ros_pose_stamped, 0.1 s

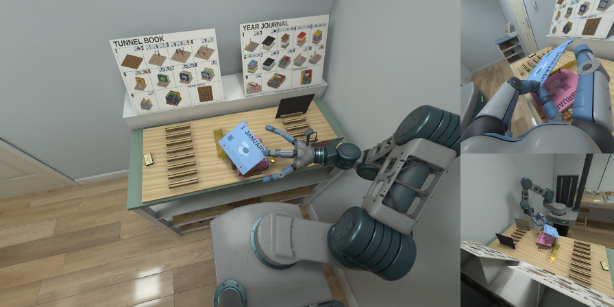R 348 -52 143, 34 91 -21, 37 -34 -87, 0, tips 0 -6 156, 97 0 156, 0 9 157, -98 0 156. Base. Head -10 58. Camera 7 151 737, 52 -9 -85, -17 -99 0
pose: {position: {x: 0.3483, y: -0.0517, z: 0.1426}, orientation: {x: -0.778, y: -0.048, z: -0.256, w: 0.572}}
gripper: {position: 0.0000}
thumb: {thumb_x: 0.0000, thumb_y: -0.0062, thumb_z: 0.1561}
index: {index_x: 0.0973, index_y: 0.0000, index_z: 0.1557}
middle: {middle_x: 0.0000, middle_y: 0.0087, middle_z: 0.1568}
ring: {ring_x: -0.0978, ring_y: 0.0000, ring_z: 0.1556}
base: {forward: 0.0000, left: 0.0000, turn_left: 0.000}
head: {pan: -0.173, tilt: 1.014}

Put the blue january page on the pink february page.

pose: {position: {x: 0.3476, y: -0.0621, z: 0.1317}, orientation: {x: -0.772, y: 0.050, z: -0.244, w: 0.585}}
thumb: {thumb_x: 0.0000, thumb_y: 0.0194, thumb_z: 0.1368}
index: {index_x: 0.0970, index_y: 0.0000, index_z: 0.1559}
middle: {middle_x: 0.0000, middle_y: -0.0299, middle_z: 0.1231}
ring: {ring_x: -0.0975, ring_y: 0.0000, ring_z: 0.1558}
